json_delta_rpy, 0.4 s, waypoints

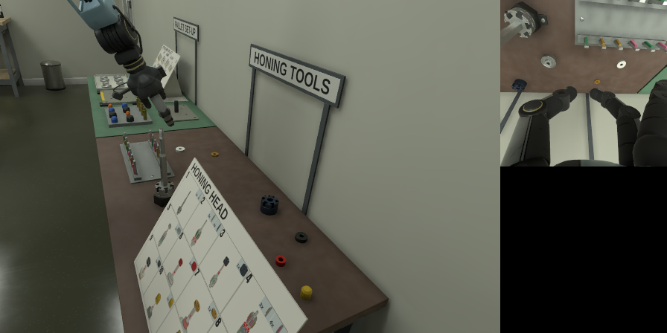R 753 -117 221, 40 -22 -89, 57 82 6, 22, tips 0 -24 176, 30 123 159, 0 21 178, -30 125 157. Camera 15 -759 580, 80 36 -48, 45 -89 9

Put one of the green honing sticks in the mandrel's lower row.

{"arm": {"position": {"x": 0.6, "y": 0.1, "z": -104.6}, "thumb": {"thumb_x": 0.0, "thumb_y": -0.5, "thumb_z": 0.2}, "index": {"index_x": 0.0, "index_y": 3.0, "index_z": -3.0}, "middle": {"middle_x": 0.0, "middle_y": 0.6, "middle_z": 0.2}, "ring": {"ring_x": 0.0, "ring_y": 0.8, "ring_z": -0.3}}}
